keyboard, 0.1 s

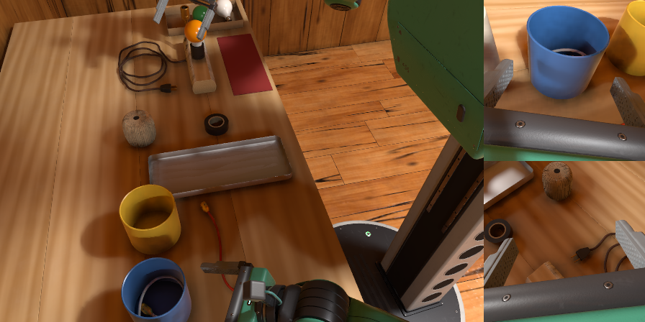R -161 544 902, -40 63 -67, -90 -14 40, 110. L -79 657 257, -89 38 24, 26 1 97, 110. Camera 737, -1 76 65, 100 1 0

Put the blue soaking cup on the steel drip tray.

-
